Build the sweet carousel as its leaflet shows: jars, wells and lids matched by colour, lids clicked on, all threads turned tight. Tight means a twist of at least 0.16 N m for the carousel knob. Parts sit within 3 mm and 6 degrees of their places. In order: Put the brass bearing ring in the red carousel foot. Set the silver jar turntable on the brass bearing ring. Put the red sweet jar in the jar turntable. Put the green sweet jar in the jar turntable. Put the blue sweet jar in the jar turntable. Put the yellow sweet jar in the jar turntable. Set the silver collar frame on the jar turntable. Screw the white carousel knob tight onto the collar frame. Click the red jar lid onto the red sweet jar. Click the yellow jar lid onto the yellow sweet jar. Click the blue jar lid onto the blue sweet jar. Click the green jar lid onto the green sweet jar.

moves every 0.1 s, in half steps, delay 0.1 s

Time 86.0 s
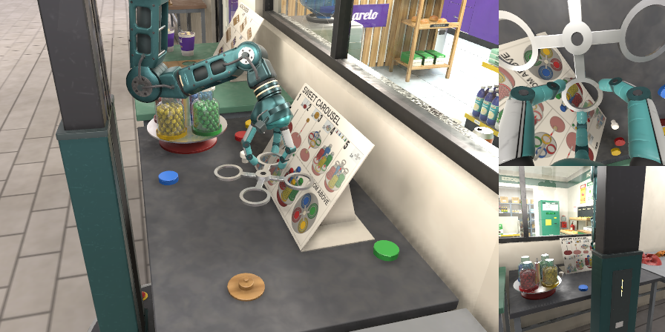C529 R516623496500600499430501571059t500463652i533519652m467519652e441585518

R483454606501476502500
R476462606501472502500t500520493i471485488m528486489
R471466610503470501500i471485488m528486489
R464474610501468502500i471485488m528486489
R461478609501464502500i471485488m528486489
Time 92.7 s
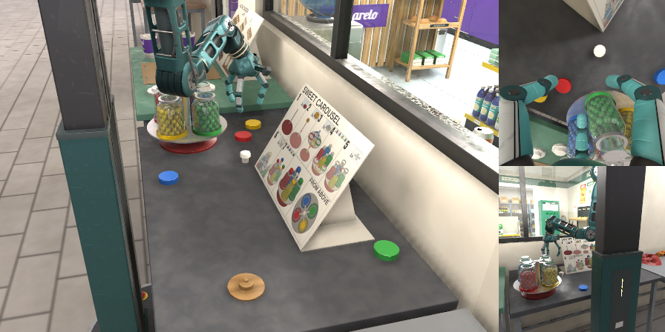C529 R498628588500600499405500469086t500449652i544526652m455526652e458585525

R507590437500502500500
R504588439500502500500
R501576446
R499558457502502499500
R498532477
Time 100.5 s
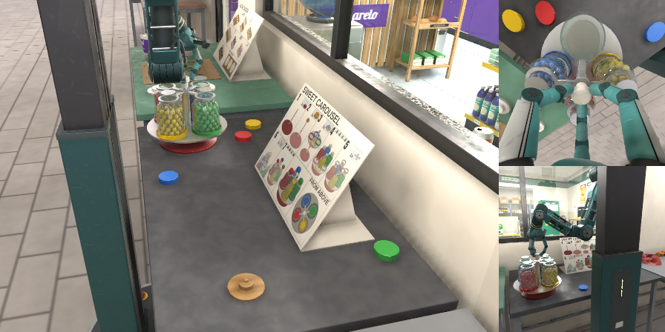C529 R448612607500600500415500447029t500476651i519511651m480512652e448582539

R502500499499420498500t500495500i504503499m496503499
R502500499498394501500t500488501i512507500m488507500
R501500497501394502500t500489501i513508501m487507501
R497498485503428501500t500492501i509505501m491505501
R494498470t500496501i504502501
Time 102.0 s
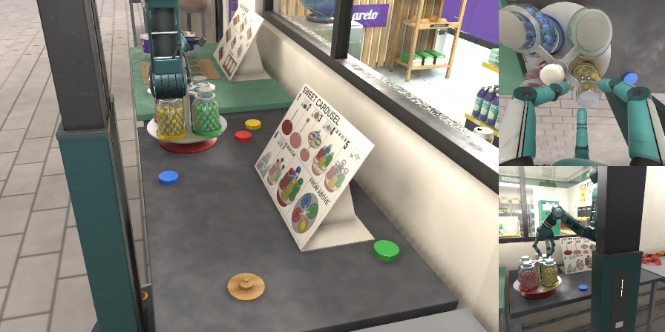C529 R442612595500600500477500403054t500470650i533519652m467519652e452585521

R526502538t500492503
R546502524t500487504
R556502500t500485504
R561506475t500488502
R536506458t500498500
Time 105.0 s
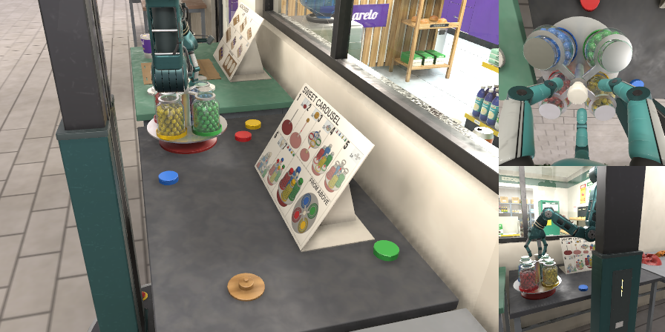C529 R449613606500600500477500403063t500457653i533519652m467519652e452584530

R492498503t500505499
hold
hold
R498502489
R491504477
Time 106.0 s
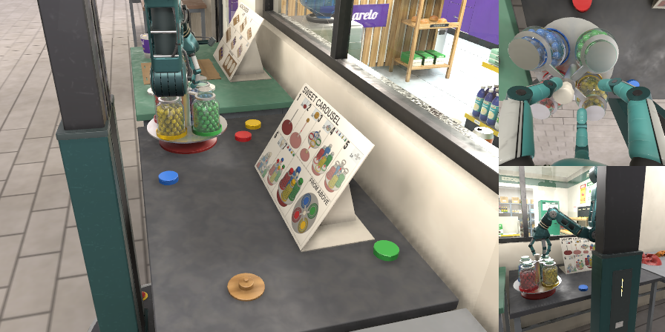C529 R451613599500600501477501403063t500456653i533519652m467519652e453585524

R468502461t500509499
R449502479t500510498
R441500502t500507499
R452500526
R472502541t500499500
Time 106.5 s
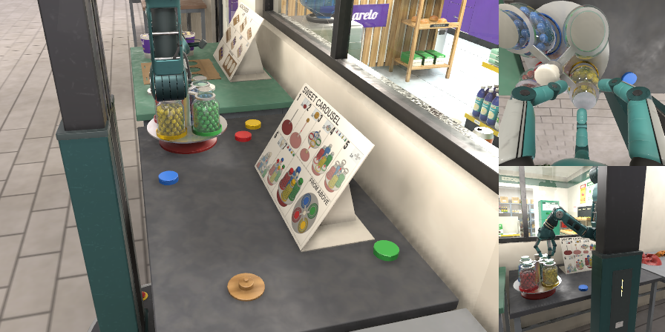C529 R442613593500600500477500403057t500466652i533519652m467519652e453586519

R497502546t500497501
R516500540t500496501
R531498527
R539498514
R543500495t500499500
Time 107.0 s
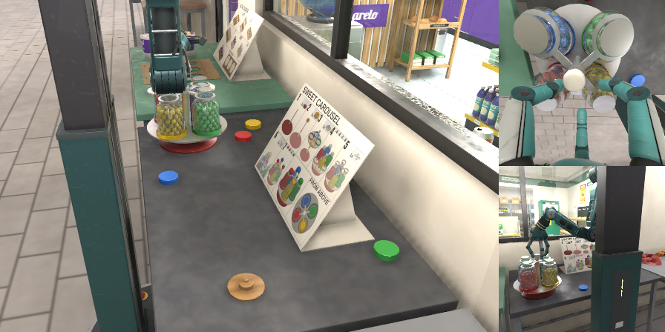C529 R444613603500600500477500403060t500461653i533519652m467519652e451585528

R541502479
R529500461
R510500452t500503499
R487500453t500505499
R467500462t500507499
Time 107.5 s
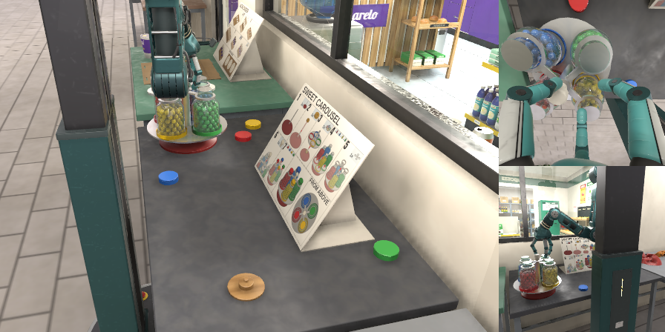C529 R451613597500600500477500403063t500456653i533519652m467519652e453585522

R450500481t500508499
R442500504t500505499
R452500526
R471502539t500498500
R496500544t500497501
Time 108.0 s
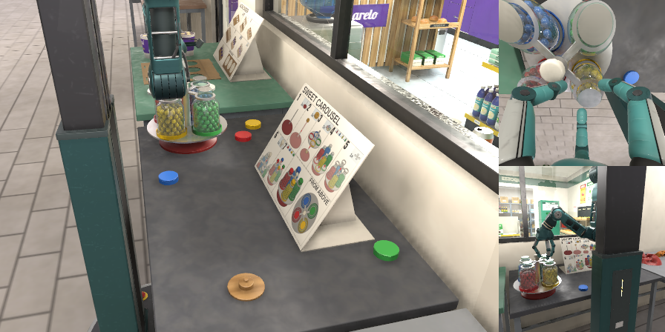C529 R441613596501600500477500403057t500465652i533519652m467519652e452585521

R514500541
R530498530
R539500517t500498500
R532500519t500499500
R521500527
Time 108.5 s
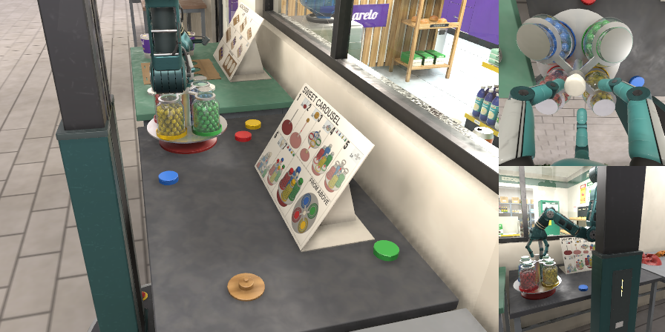C529 R446613604500600500477500403060t500461653i533519652m467519652e452585528

R509498523
R502500511
hold
hold
hold
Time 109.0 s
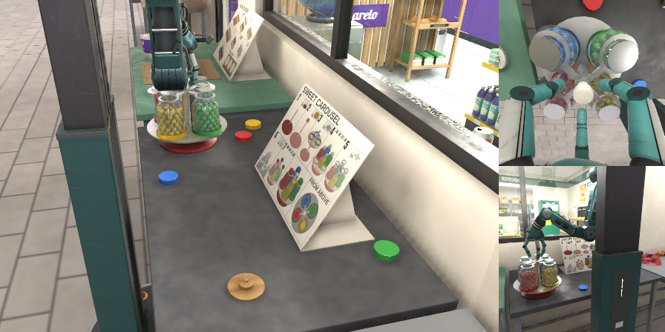C529 R448613608500600500477500403060t500461652i533519652m467519652e452584532

hold
R502500499
R504500499
hold
hold
hold
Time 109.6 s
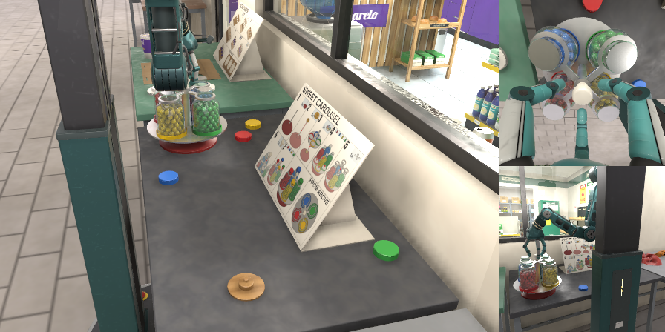C529 R448613607500600500477500403060t500461652i533519652m467519652e452584531

Rt500505500i496498500m503498500
hold
Rt500505500i496498500m503498500
Rt500505500i496498500m503498500
Rt500505500i496498500m503498500
Rt500505500i496498500m503498500
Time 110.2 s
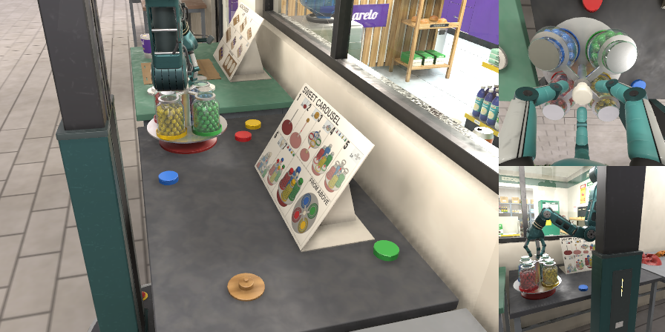C529 R448613607500600500477500403049t500468652i528516652m471517652e452584531

Rt500505500i496498500m503498500
Rt500505500i496498500m503498500
Rt500505500i496498500m503498501
Rt500505500i496498500m503498501
Rt500505500i496498500m504498500
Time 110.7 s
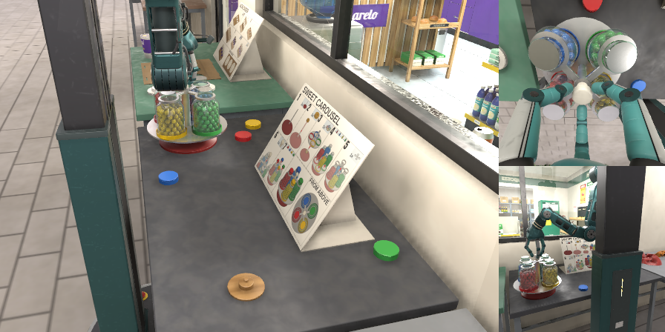C529 R448613607500600500477500403036t500476652i522513652m475514652e452584531

Rt500505500i496498500m505497500
Rt500500499i500500501m505497500
Rt500499499
Rm505497500
Rt500514495i484490492m514492493
Rt500524489i472484482m526485483
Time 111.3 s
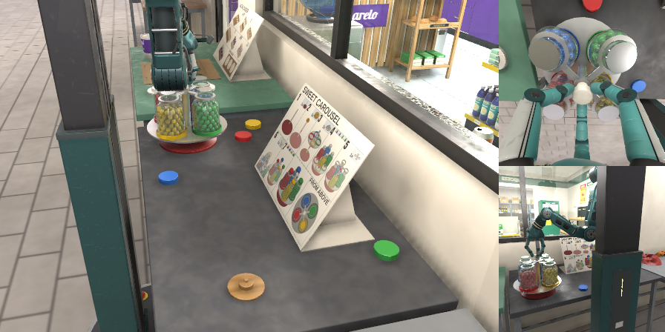C529 R448613607500600500477500403030t500477652i521512653m480511653e452584531

Rt500526487i469482479m529484479
R502500499500520500500i470483480m528484480
R501500497500556500500t500523488m527484481
R501500497500584500500
R501500497500594500500t500525486i469482479m529483479
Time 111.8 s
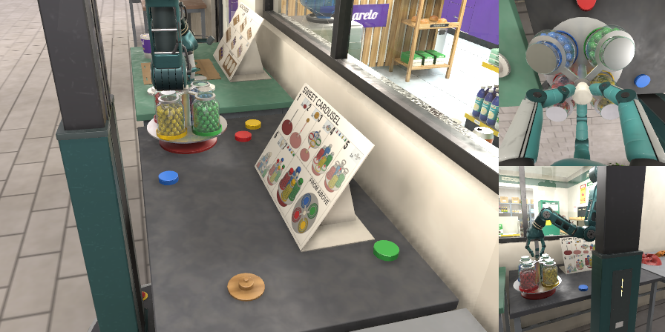C529 R448613608500600500461500408025t500480652i519511652m482510652e451584532

R501500497499596498500t500528484i466481475m532482475
R499500498497594499500t500531481i463479471m535480471
R499498498498574501500t500532480i462478469m537479469
R499498498500538500500
Rm536479470
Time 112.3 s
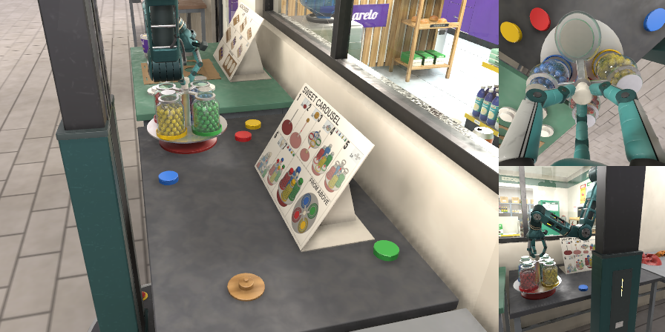C529 R448613608500600500407500463025t500480652i519511652m483510652e447581542

Rt500530482i464480472m534481473
Rt500525487i469483479m529484480
Rt500513494i483491491m516491491
Rt500501500i499500500m501500500
Rt500499500i501500500m499500500
Rt500499500i501501500m499500500
Rt500499499i501501499m499501499
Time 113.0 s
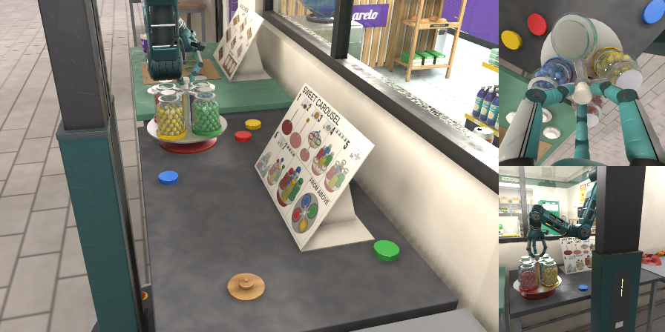C529 R448613607500600500405500467029t500478652i521512653m481511653e447581543

Rt500498499i502501499m499501499
Rt500495500i503502500m495503500
Rt500495500
hold
Rt500499500m499501500
R500500500500480500500
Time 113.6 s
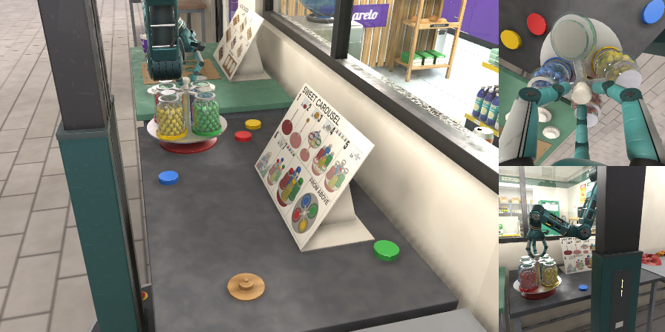C529 R448613607500600500406500467039t500471652i524514652m476514652e447581543

R500500500500440500500
R502500499500410500500
R502500499500398500500
R501500497500396500500
R502500499501396502500
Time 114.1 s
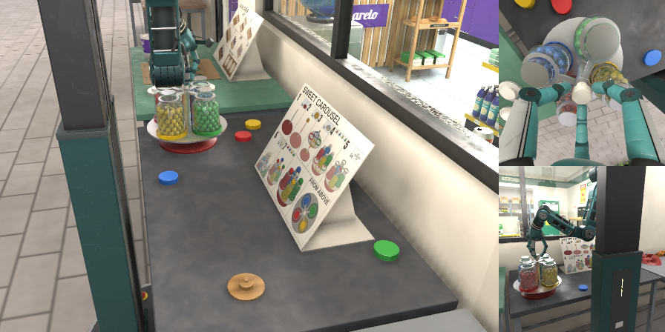C529 R448613607500600499444500417039t500472652i524514652m476514652e449583536

R501500502501420502500
R501500502503460501500
hold
hold
R499498498500500500500
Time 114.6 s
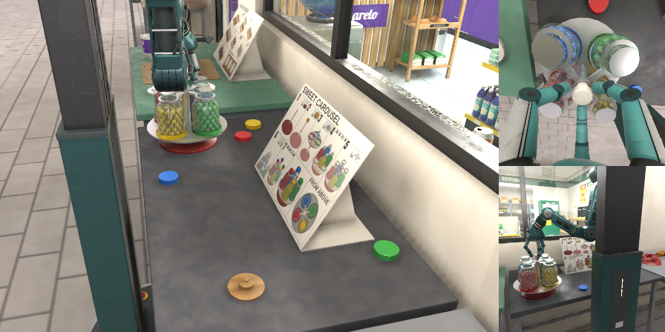C529 R448613607500600500486500401039t500472652i524514652m476514652e452584531

hold
R500500500
Rt500504500i496498500m504498500
hold
Rt500504500i496498500
Rt500504500i496498500m504498500
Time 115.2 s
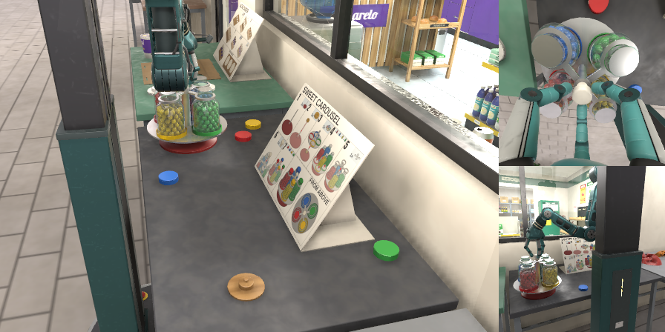C529 R448613607500600500487500401034t500475652i522513652m478513652e452584531

Rt500504500i496497500m504498500
Rt500504500i500500499m504498500
Rt500505498i491495496m508496497
Rt500518491i476486485m523487486
Rt500523487i469482480m529483480
Rt500522488i471483481m528484481
R500498500500522500500
R500500500498560501500
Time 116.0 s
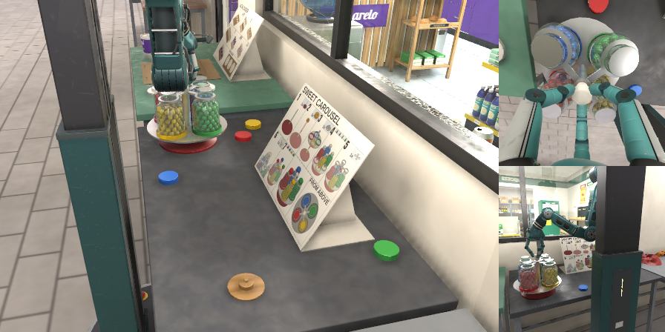C529 R448613607500600500486500401025t500479652i519511652m482510652e452584531

R500500500500590500500
R500498500500602500500t500523488i470483480m529483480
R500498500500604500500t500526485i467481476m532481476
R500498500500604500500t500529483i464479472m535480472
R500498500499582498500t500530481i463478470m537479470
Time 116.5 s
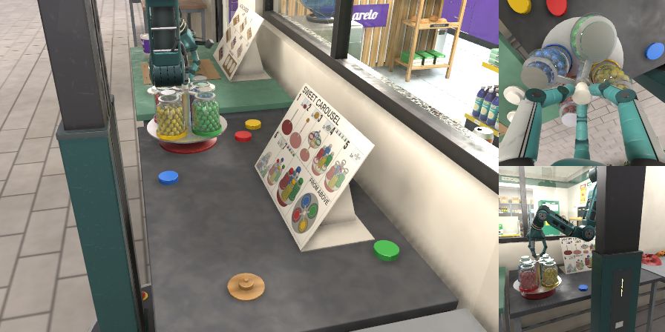C529 R448613607499600500424500436025t500479651i518511652m482510652e449583537

R500498500499542498500
Rt500528483i465480473m534480473
Rt500522488i471483481m528484481
Rt500521489i472484482m527485482
hold
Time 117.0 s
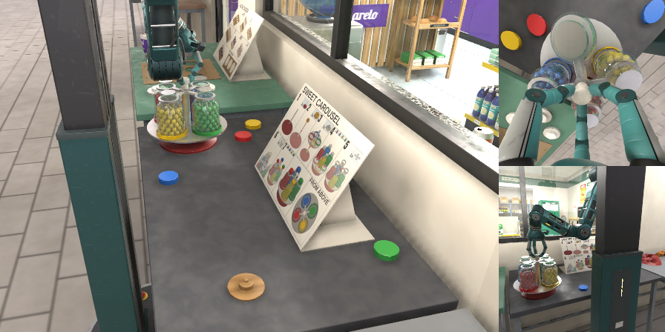C529 R448613607500600500405500468025t500479651i518511652m482510652e447581543

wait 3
Rt500511495i485491492m515492492
R500496500t500499500i499500500m501500500
Ri501500500m499500500
R500498500t500499500i501501500m499501500
Rt500499499i501501499m499501499
Rt500498499i502501499m498501499
Rt500497500i502501500m497501500
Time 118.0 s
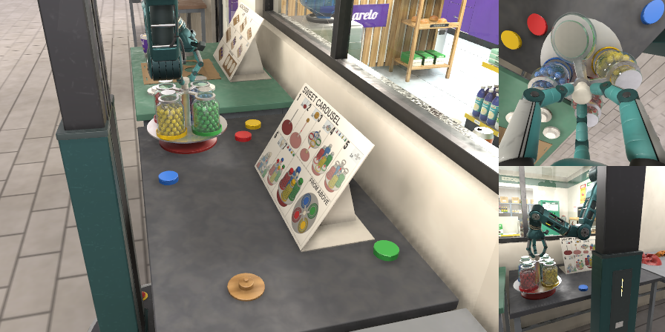C529 R448613607500600500405500467031t500476651i521512652m480512652e447581543

Ri502501500
R500500500500478500500t500498501i502501501m497501501
R500500500500440500500
R501500497500410500500t500498500
R502500496500398500500t500499500i501501500
R501500497501398502500
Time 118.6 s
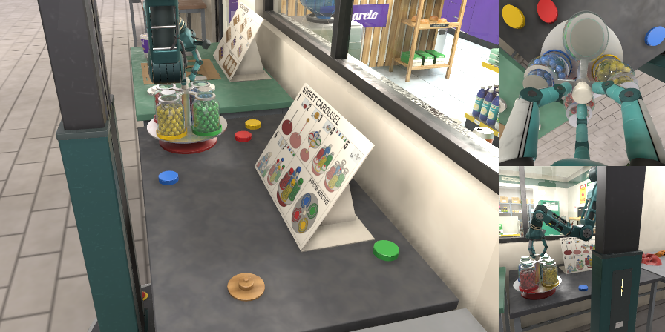C529 R448613607500600499424500436038t500473652i524514653m476514652e448582538

R502500499501398502500
R501500502501420502500
R501500502502458499500
R500500500
hold
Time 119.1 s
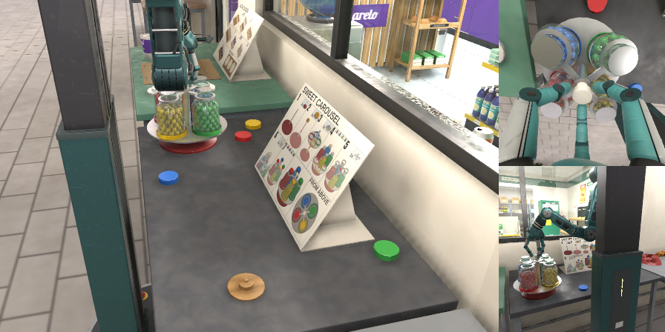C529 R448613607500600500486500401039t500472652i524514652m476514653e452584531

hold
Rt500504501i496497500m504497500
hold
Rt500504500m505497500
Rt500506500i495497500m505497500
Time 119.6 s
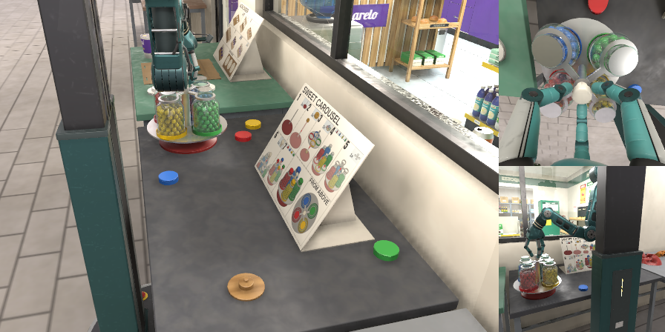C529 R448613607501600500486500401033t500475653i522513653m479512653e452584531

Rt500506500m501500500
Rt500501499i499499499m502499499
Rt500512494i484491491m517490491
Rt500522488i472484482m529483481
R500500500500522500500t500524488i471483481m530483480
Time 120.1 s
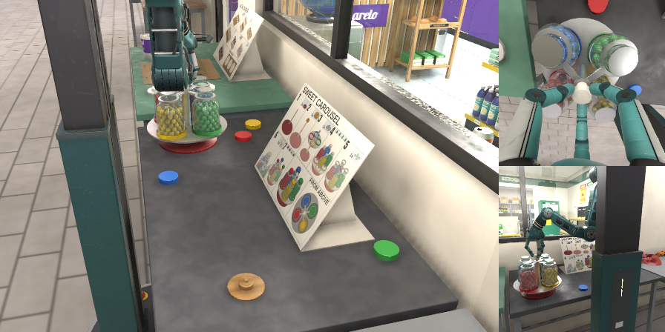C529 R448613607500600500486500401026t500479652i519511652m481511652e452584531

R500500500500560500500t500523488
R500500500500590500500
R500500500500602500500t500524487i470483480m530483479
R499500498500604500500t500527484i467481476m534481475
R499498498500604500500t500529482i464480472m537479471
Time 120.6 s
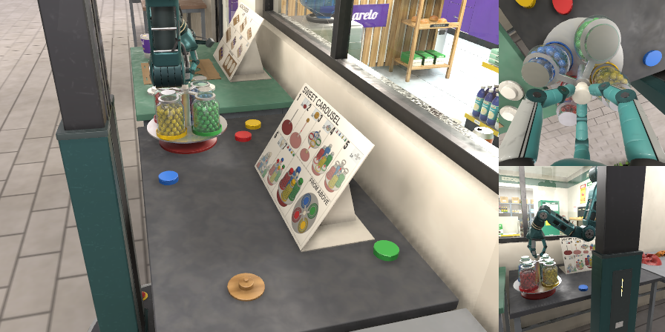C529 R448613607500600500430500429025t500479652i518511652m482510652e450583535

R500498500500582500500t500527485i467481476m534481475
R500498500500542500500t500529482i465480472m537479470
Rt500530481i463479470m538478468
hold
hold
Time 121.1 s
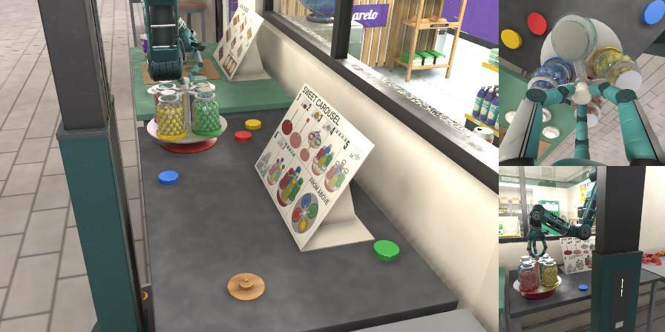C529 R448613607500600500406500466024t500480651i518510652m482510652e447581542

Rt500516492i479488488m522487487
R498496501t500499500i499500500m501500500
Ri501500500m499500500
R500492500t500499500i501501500m499501500
R507474503500496500500t500499499i501501499m499501499
R519454504500488500500t500498499i501501499m498501499
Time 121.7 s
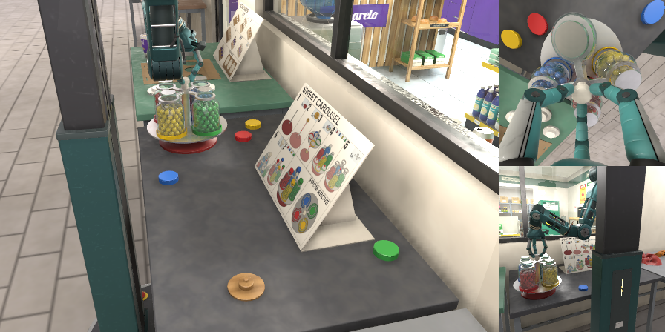C529 R448612607500600500406500467029t500477652i520512652m480512653e447581543

R553456510500488500500t500491500i507504500m492504500
R583474515t500486501i512507501m488507501
R603490516497500499500t500482501i516509501m485509501
R607502514t500481501i517510500m484509500
R602520510500504500500t500485500i514508500m486508500
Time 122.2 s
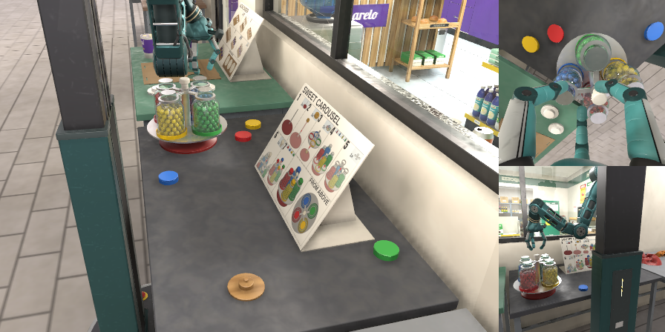C529 R463604610500600500408500461054t500464652i530518652m470518653e452580547

R595538507502506499500t500491500
R583558504502508499500
R570576503502508499500
R553590502502510499500
R538598503501510497500
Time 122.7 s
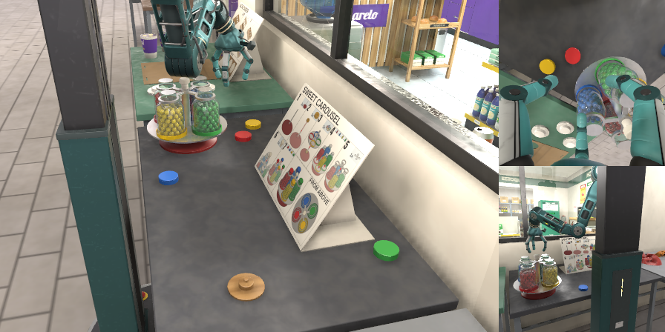C529 R487615613499600499406499466085t500449652i544525652m456525653e459580546

R527604503501510497500
R518606502502510499500
R514606503502512499500
R513602501502510499500
R511586502502508499500
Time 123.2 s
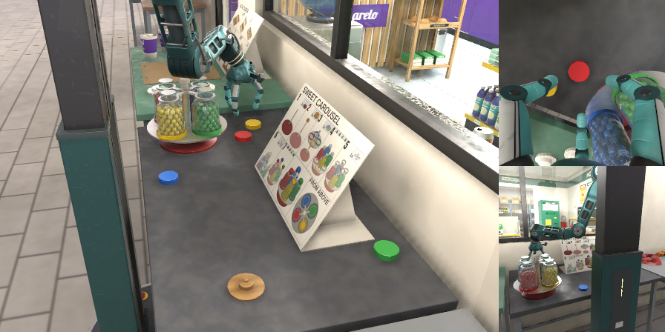C529 R494642614499600499403499475085t500449652i544525652m456525653e461580546

R507568500502506499500
R503538501
hold
hold
hold
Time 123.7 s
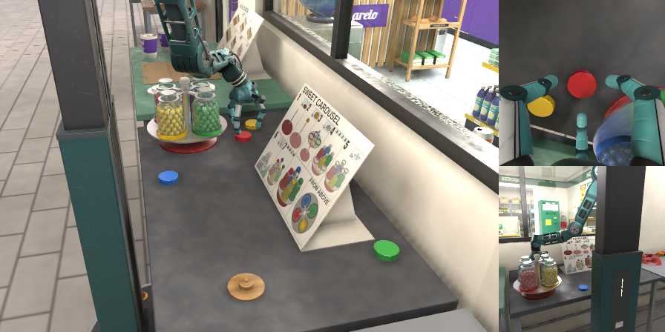C529 R496656614500600500402500479085t500449652i544525652m456525653e463578549

R500522500t500503500i498499500m502499500
R498542501t500505500i496497500m504498500
R498546501t500505500
R499536503t500504500i496498500m504497500
R500520500t500509499i489494498m511494498
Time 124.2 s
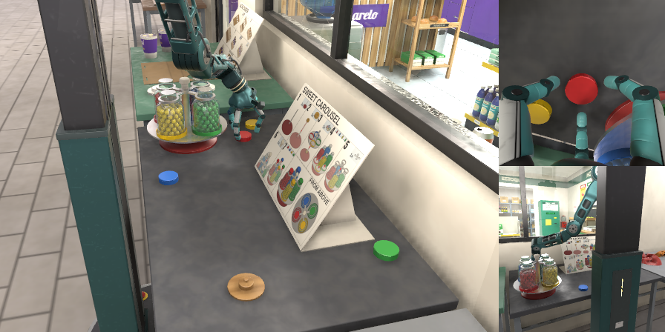C529 R496663614500600500402500479078t500453652i541524652m459524653e463577552

Rt500502500i498499500m502499500
hold
hold
hold
R500502500t500499500
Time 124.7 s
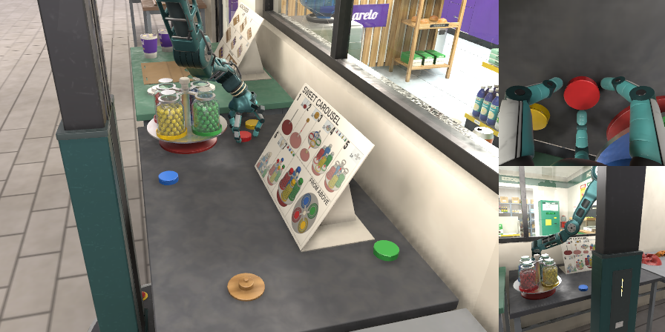C529 R496665614500600500402500479071t500456652i538522652m462522653e464576554

Rt500505500i496498500m505497500
R500500500t500505500
Rt500505500i496498500
Rt500505500i496497500m505497500
Rt500505500i496497500m505497500
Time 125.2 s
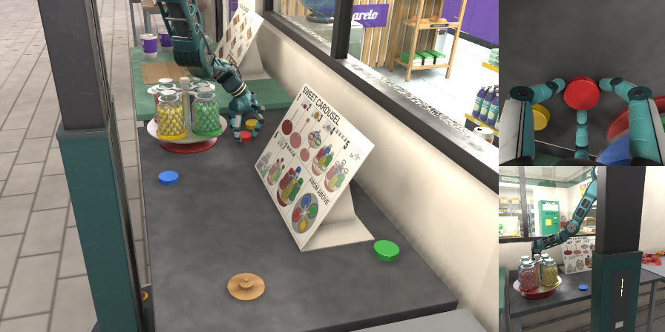C529 R496665614500600500402500479062t500461652i534520652m466519653e464576554

Rt500505500i496497500m505497500
Rt500505500i496497500m505497500
Rt500506498i492495498m509495497
Rt500519493i476486490m525486489
Rt500531486i463478478m538478477
R500480500t500534484i460477474m541476473
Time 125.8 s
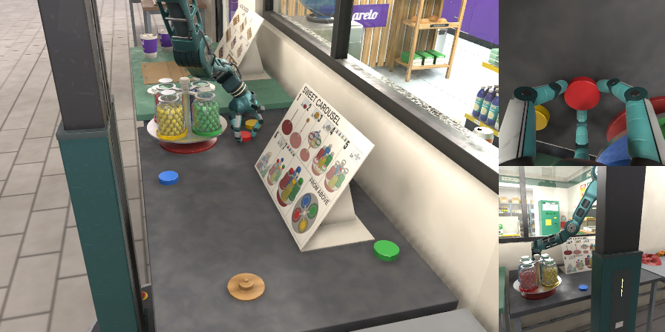C529 R496665614500600500402500479051t500466652i530517652m471517653e464576554

R498446501500498500500t500533484
R494416502500496500500i462478476
R489398502500492500500
R488392504500490500500
R488390504498490501500
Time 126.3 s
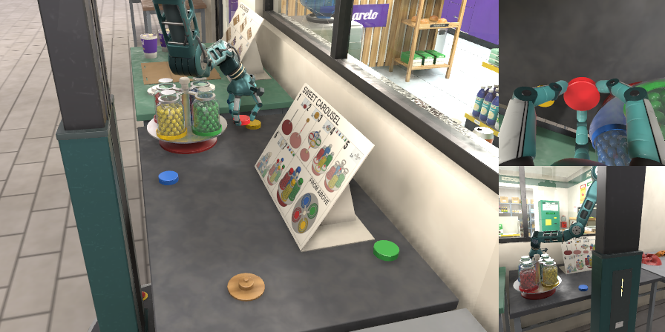C529 R494647614500600501403500475050t500467652i529517651m471517652e462579547

R483392504498490501500
R479392505498490501500
R471394503498488501500
R461394503498486501500
R447402505500484500500
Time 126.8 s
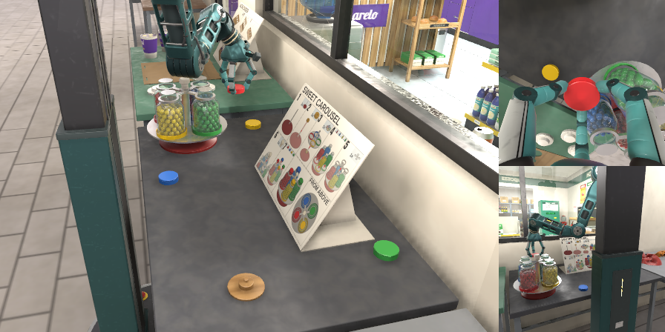C529 R489620615500600500406500466050t500467652i529517651m471517652e460580546

R434414507500484500500
R416432509498482501500
R404452513498482501500
R397472513498482501500
R391488512498482501500
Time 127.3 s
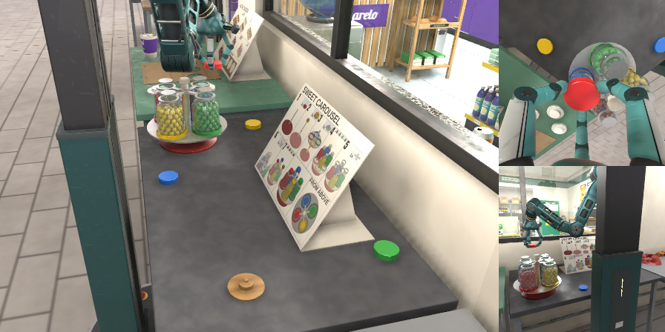C529 R469602617500600501412500452050t500467652i529517651m471517652e454578551

R390500510498482501500
R389508509500484500500
R391514507500484500500
R392518509500484500500
R401518508499484503500
